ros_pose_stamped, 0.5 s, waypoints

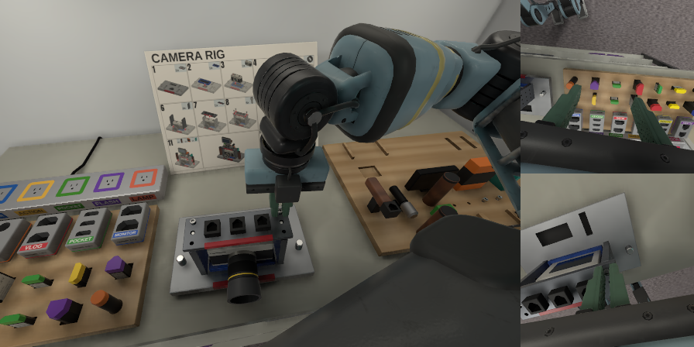R 382 -166 146, 0 0 -100, -40 -92 0, 8. L 368 271 270, 0 0 -100, 42 91 0, 70. Base. Head -27 47. Camera 200 -36 468, 61 -31 -73, -45 -89 0
right_pose: {position: {x: 0.3822, y: -0.1659, z: 0.1459}, orientation: {x: 0.979, y: -0.204, z: 0.000, w: 0.000}}
right_gripper: {position: 0.0081}
left_pose: {position: {x: 0.3676, y: 0.2715, z: 0.2695}, orientation: {x: -0.217, y: -0.976, z: -0.001, w: 0.001}}
left_gripper: {position: 0.0697}
base: {forward: 0.0000, left: 0.0000, turn_left: 0.000}
head: {pan: -0.465, tilt: 0.812}

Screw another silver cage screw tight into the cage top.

right_pose: {position: {x: 0.3822, y: -0.1658, z: 0.1458}, orientation: {x: 0.882, y: -0.471, z: 0.002, w: 0.000}}
right_gripper: {position: 0.0000}
left_pose: {position: {x: 0.3675, y: 0.2715, z: 0.2698}, orientation: {x: -0.217, y: -0.976, z: -0.001, w: 0.001}}
